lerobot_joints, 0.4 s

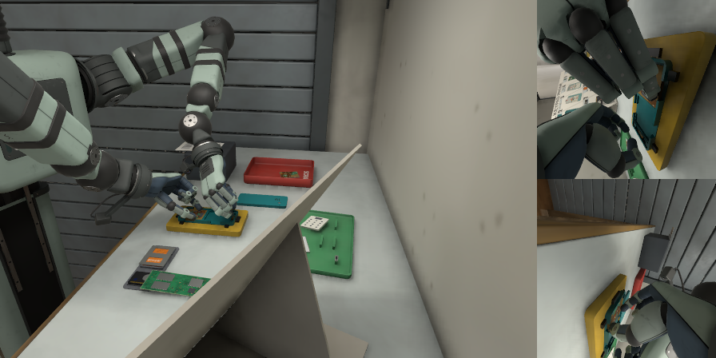R joints 116 4 46 129 -6 45 -122, 383 108 29, 74 21 -63, -27 96 1, 13, tips 13 22 104, 13 57 106, 6 37 62, -8 33 55. L joints 124 47 38 135 12 35 -115, 466 131 33, 62 18 -76, -29 96 -1, 6, tips 15 -26 90, 15 -52 92, 5 -37 63, -8 -34 55. Torso joints 671. Base. Camera 773 -390 376, -37 83 -41, 91 41 1
{"right_j1.pos": 115.9, "right_j2.pos": 4.4, "right_j3.pos": 45.9, "right_j4.pos": 129.1, "right_j5.pos": -5.8, "right_j6.pos": 45.4, "right_j7.pos": -122.3, "right_grip.pos": 16, "right_thumb_x.pos": 12.8, "right_thumb_y.pos": 21.6, "right_thumb_z.pos": 104.3, "right_index_x.pos": 12.7, "right_index_y.pos": 57.1, "right_index_z.pos": 105.6, "right_middle_x.pos": 5.7, "right_middle_y.pos": 36.7, "right_middle_z.pos": 61.9, "right_ring_x.pos": -8.3, "right_ring_y.pos": 33.4, "right_ring_z.pos": 55.2, "left_j1.pos": 123.6, "left_j2.pos": 47.3, "left_j3.pos": 37.8, "left_j4.pos": 135.2, "left_j5.pos": 12.3, "left_j6.pos": 34.8, "left_j7.pos": -115.0, "left_grip.pos": 7, "left_thumb_x.pos": 14.5, "left_thumb_y.pos": -26.1, "left_thumb_z.pos": 90.4, "left_index_x.pos": 14.8, "left_index_y.pos": -52.0, "left_index_z.pos": 91.7, "left_middle_x.pos": 5.2, "left_middle_y.pos": -36.7, "left_middle_z.pos": 62.8, "left_ring_x.pos": -8.0, "left_ring_y.pos": -33.6, "left_ring_z.pos": 55.4, "t1.pos": 670.6, "forward.pos": 0.0, "left.pos": 0.0, "turn_left.pos": 0.0}

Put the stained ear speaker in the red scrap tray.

{"right_j1.pos": 115.7, "right_j2.pos": 4.0, "right_j3.pos": 45.7, "right_j4.pos": 128.7, "right_j5.pos": -5.2, "right_j6.pos": 45.0, "right_j7.pos": -121.9, "right_grip.pos": 17, "right_thumb_x.pos": 12.2, "right_thumb_y.pos": 21.2, "right_thumb_z.pos": 104.3, "right_index_x.pos": 13.8, "right_index_y.pos": 59.9, "right_index_z.pos": 106.4, "right_middle_x.pos": 5.7, "right_middle_y.pos": 36.7, "right_middle_z.pos": 61.3, "right_ring_x.pos": -8.3, "right_ring_y.pos": 33.8, "right_ring_z.pos": 54.6, "left_j1.pos": 123.7, "left_j2.pos": 47.8, "left_j3.pos": 37.6, "left_j4.pos": 135.1, "left_j5.pos": 12.1, "left_j6.pos": 34.3, "left_j7.pos": -115.6, "left_grip.pos": 7, "left_thumb_x.pos": 14.5, "left_thumb_y.pos": -25.8, "left_thumb_z.pos": 90.5, "left_index_x.pos": 14.7, "left_index_y.pos": -52.5, "left_index_z.pos": 91.6, "left_middle_x.pos": 5.2, "left_middle_y.pos": -37.3, "left_middle_z.pos": 62.6, "left_ring_x.pos": -8.0, "left_ring_y.pos": -33.6, "left_ring_z.pos": 55.5, "t1.pos": 670.2, "forward.pos": -0.2, "left.pos": -0.2, "turn_left.pos": 0.0}
